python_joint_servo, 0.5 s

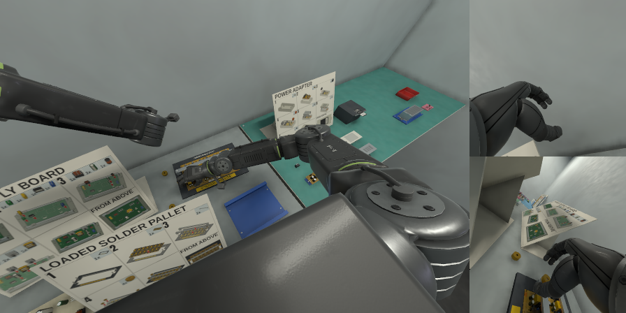R joints 55 34 -96 95 90 -10 -36, 443 37 896, 11 38 -92, 23 89 40, 42, tips 12 12 104, 20 66 105, 6 67 105, -8 33 55, -18 33 50. L joints 126 7 -143 110 51 -77 139, 586 111 1140, 45 22 -87, -78 -37 -50, 42, tips 12 -12 105, 20 -67 105, 5 -67 106, -8 -34 55, -18 -33 50. Torso joints 840. Base. Camera 121 -29 1498, 52 -23 -83, -40 -92 0
right.servo_j([0.962, 0.591, -1.678, 1.649, 1.563, -0.172, -0.623])
right.gripper.move(0.042)
right.move_thumb(0.012, 0.012, 0.104)
right.move_index(0.020, 0.066, 0.105)
right.move_middle(0.006, 0.067, 0.105)
right.move_ring(-0.008, 0.033, 0.055)
right.move_little(-0.018, 0.033, 0.050)
left.servo_j([2.192, 0.114, -2.489, 1.921, 0.893, -1.337, 2.428])
left.gripper.move(0.042)
left.move_thumb(0.012, -0.012, 0.105)
left.move_index(0.020, -0.067, 0.105)
left.move_middle(0.005, -0.067, 0.106)
left.move_ring(-0.008, -0.034, 0.055)
left.move_little(-0.018, -0.033, 0.050)
torso.move(0.840)
base.move(0.000, 0.000, 0.000)

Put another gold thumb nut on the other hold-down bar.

right.servo_j([1.065, 0.266, -1.720, 1.389, 1.735, -0.553, -0.862])
right.move_middle(0.006, 0.066, 0.105)
left.servo_j([2.193, 0.115, -2.489, 1.922, 0.894, -1.337, 2.428])
left.move_thumb(0.012, -0.013, 0.105)
left.move_middle(0.005, -0.066, 0.106)
left.move_little(-0.018, -0.033, 0.049)
